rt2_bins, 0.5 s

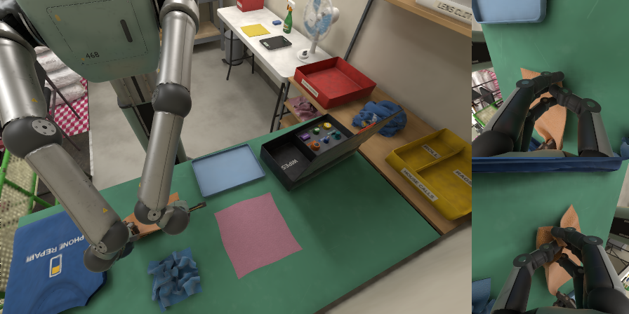R 518 -151 36, -49 1 -87, -87 0 49, 0, tips 0 8 140, 23 10 143, 0 24 147, -23 1 143. L 496 38 41, -49 0 -87, 87 0 -49, 0, tips 0 6 138, 23 12 141, 0 -5 145, -23 12 141. Base. Camera 863 120 820, -55 21 -81, 36 93 0

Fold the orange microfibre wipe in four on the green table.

0 127 128 128 128 128 128 255 128 128 128 128 128 128 128 128 128 128 128 128 127 129 129 128 128 128 255 128 128 128 128 128 128 128 128 128 128 128 128 128 128 128
